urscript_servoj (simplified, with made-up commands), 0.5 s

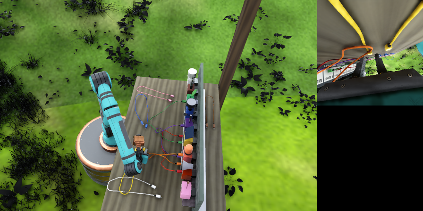R joints 51 2 121 34 104 -146, 415 -243 851, 2 84 -54, -100 3 0, 28. Base. Camera 662 -924 2198, -14 62 -77, 97 23 2
servoj([0.8904, 0.0349, 2.1074, 0.5991, 1.8146, -2.5417])
rq_move(190)
set_base([0.000, 0.000, 0.0000])

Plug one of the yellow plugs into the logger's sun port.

servoj([0.8879, 0.0468, 2.1229, 0.5890, 1.7919, -2.5605])
set_base([0.000, 0.000, -0.0001])
